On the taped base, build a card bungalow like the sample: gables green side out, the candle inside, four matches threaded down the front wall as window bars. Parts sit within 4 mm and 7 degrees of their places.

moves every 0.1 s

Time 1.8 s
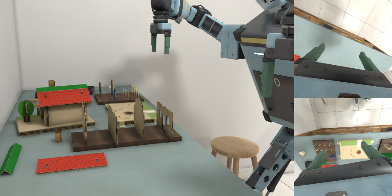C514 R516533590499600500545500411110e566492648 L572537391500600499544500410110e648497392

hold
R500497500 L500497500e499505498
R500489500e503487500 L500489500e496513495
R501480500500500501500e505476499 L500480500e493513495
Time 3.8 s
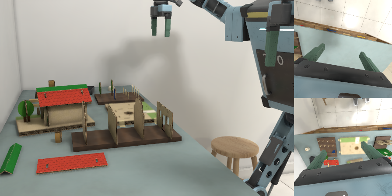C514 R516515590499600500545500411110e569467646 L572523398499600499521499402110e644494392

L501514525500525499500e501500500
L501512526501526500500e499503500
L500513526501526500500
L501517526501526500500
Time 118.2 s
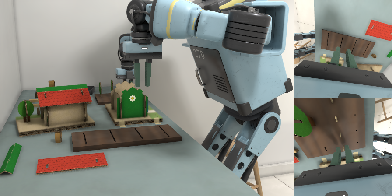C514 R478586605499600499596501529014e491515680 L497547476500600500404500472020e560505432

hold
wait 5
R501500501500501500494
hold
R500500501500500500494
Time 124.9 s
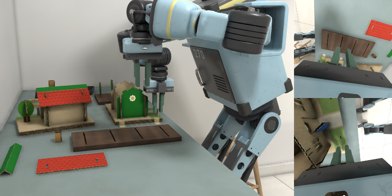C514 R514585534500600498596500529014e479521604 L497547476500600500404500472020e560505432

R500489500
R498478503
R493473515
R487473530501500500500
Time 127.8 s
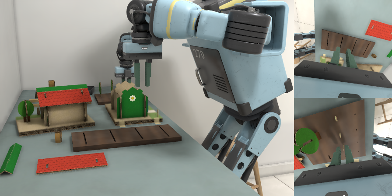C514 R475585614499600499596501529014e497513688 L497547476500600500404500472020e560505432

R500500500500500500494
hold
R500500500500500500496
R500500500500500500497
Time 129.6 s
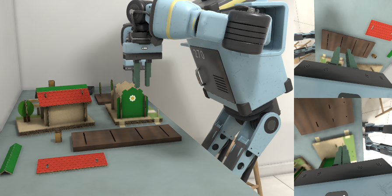C514 R490572583499600499596501529001e479511661 L497547476500600500404500472020e560505432

R528495441e481502432
R527500441e487503430
R527505442e494506432
R525508449e500509440
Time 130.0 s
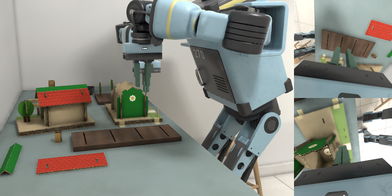C514 R503572558500600499596500529001e473513630 L498547476500600500404500472020e560505432

R521508455e504508449
R517512465e506509461
R512514474
R507514485
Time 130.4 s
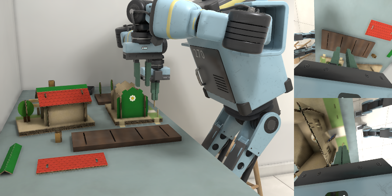C514 R511576542500600499596500529001e476517612 L497547476500600500404500472020e560505432

R503513493
R500508498
R500505500
hold
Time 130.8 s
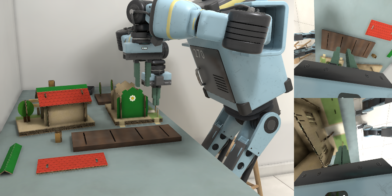C514 R512580540500600498596500529001e476519610 L497547476500600500404500472020e560505432

hold
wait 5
R499501500
R499502501
R499504501500501500500
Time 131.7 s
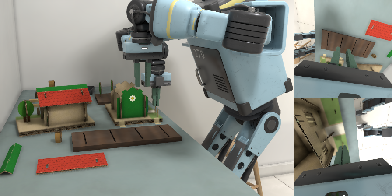C514 R512581541500600498596500529001e476520611 L497547476500600500404500472020e560505432

R500505500
R500506500
R500506500
R500505500
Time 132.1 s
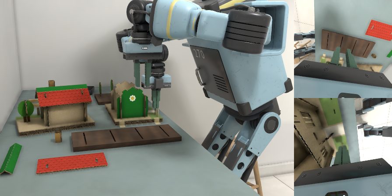C514 R512583541500600498596500528001e477521611 L497547476500600500404500472020e560505432

R500505500
R500505500
R500506500
R500504500
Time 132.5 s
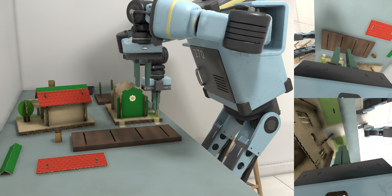C514 R512585541500600498596500528001e477522611 L497547476500600500404500472020e560505432

R500502500
hold
hold
R500500500
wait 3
R500500500500500500513
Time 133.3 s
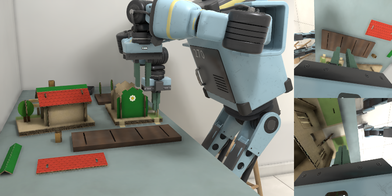C514 R512585541500600498596500528001e477522611 L497547476500600500404500472020e560505432

hold
hold
hold
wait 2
R500489500
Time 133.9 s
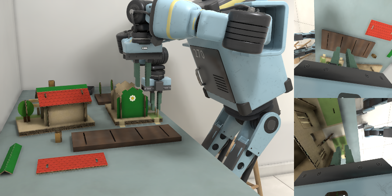C514 R512585541500600498596500528014e477522611 L497547476500600500404500472020e560505432

R499478502
R493471515
R486471530
R480472544
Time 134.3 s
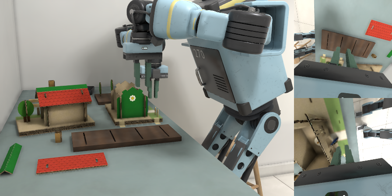C514 R507573549500600498596501528014e474516618 L498547476500600500404500472020e560505432

R476475553
R475482557e501484566
R475490558501500499500
R473499559
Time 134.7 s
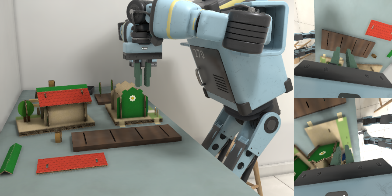C514 R496566574500600498596501528014e475510646 L498547476500600500404500472020e560505432

R473507560
R474511560
R474512559500499500500e533498560
R474512559e536496555
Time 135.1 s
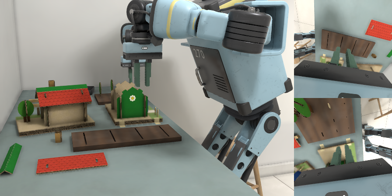C514 R484571599500600498596501529014e486510675 L497547476500600500404500472020e560505432

R474512558e537496547
R476514553
R479514545
R486519532
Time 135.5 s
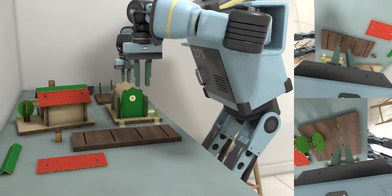C514 R474577621500600498596501529014e501510692 L498547476500600500404500472020e560505432

R492522519
R496520509
R499515503
R500509500
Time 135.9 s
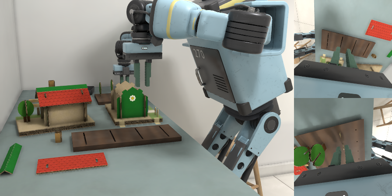C514 R472585624500600499596501529014e504512694 L497547476500600500404500472020e560505432

R500505499
hold
hold
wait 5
R500500501
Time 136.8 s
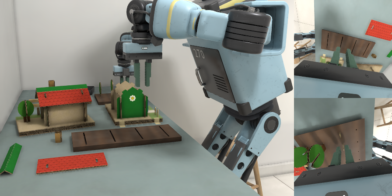C514 R472585624500600499596501529014e503512694 L497547476500600500404500472020e560505432

R500501502500500501494
hold
R500500501500501500494
R500500500500500500497
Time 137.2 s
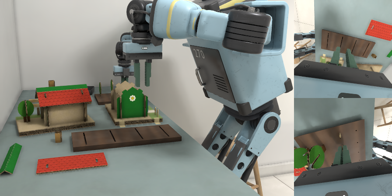C514 R472586625499600499596501528001e504512694 L497547476500600500404500472020e560505432

R500500500500500500500
hold
hold
R500488500
R502478497
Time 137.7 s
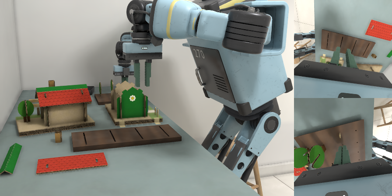C514 R472584625499600499596501529001e504512694 L497547476500600500404500472020e560505432

R508477483
R516483468
R523489454e470500471
R527495446e464503462
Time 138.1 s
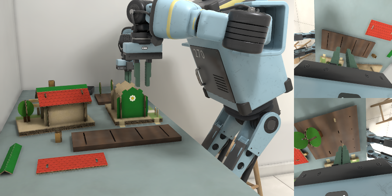C514 R479576612499600499596502529001e497511688 L498547476500600500404500472020e560505432

R528498444e463506454
R529499444500500499500e464508448
R529499444e467508443
R528499445e472508440
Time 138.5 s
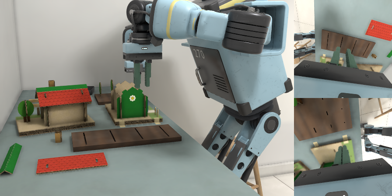C514 R492575588500600499596501529001e481514666 L497547476500600500404500472020e560505432

R525499450
R523501456
R518505465
R514509473
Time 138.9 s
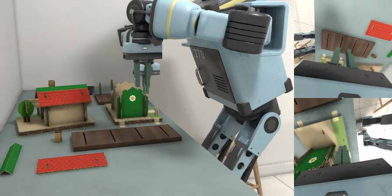C514 R502576569500600499596500529001e475517643 L497547476500600500404500472020e560505432

R508511484
R504511493
R501508498
R500505500
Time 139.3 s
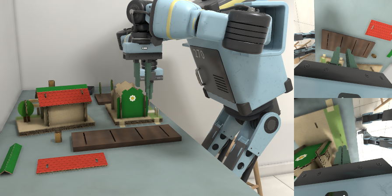C514 R504580565500600498596500528001e475521637 L497547476500600500404500472020e560505432

hold
hold
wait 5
R499501501
R499503501
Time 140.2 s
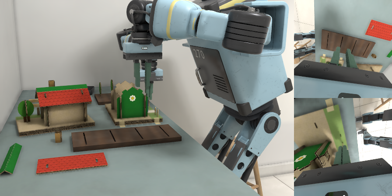C514 R504581565500600498596500528001e475521638 L497547476500600500404500472020e560505432

R499505501
R500505500
R500505500
R500505500
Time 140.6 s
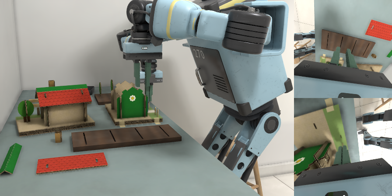C514 R504583565500600498596500528001e475522638 L497547476500600500404500472020e560505432

R500505500
R500505500
R500506500
R500506500
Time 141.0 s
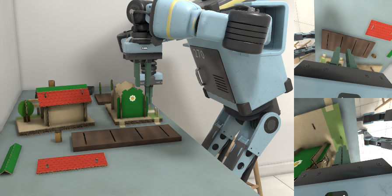C514 R504585565501600498596500528001e475524638 L497547476500600500404500472020e560505432

R500504500
R500503500500499501497
hold
R500500500500500500500
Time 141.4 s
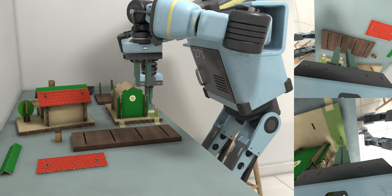C514 R504585565500600498596501529001e475524638 L498547476500600500404500472020e560505432

hold
hold
hold
hold
hold
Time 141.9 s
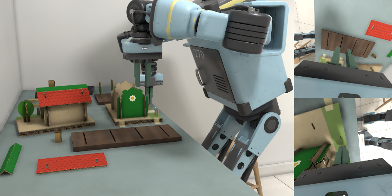C514 R504585565500600498596501529001e475524638 L498547476500600500404500472020e560505432

R500500500500500500513
hold
hold
hold
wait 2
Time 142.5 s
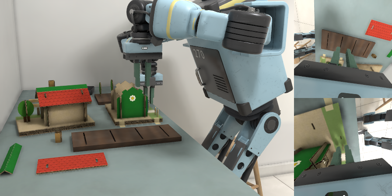C514 R504585565500600498596501529014e475524638 L497547476500600500404500472020e560505432

R500489500
R499479502
R492478515
R485483532
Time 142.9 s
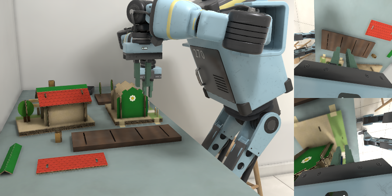C514 R502578569500600498596501529014e475520641 L498547475500600500404500472020e560505432

R478490546
R474496554
R473499557
R473499557500500499500e531487561
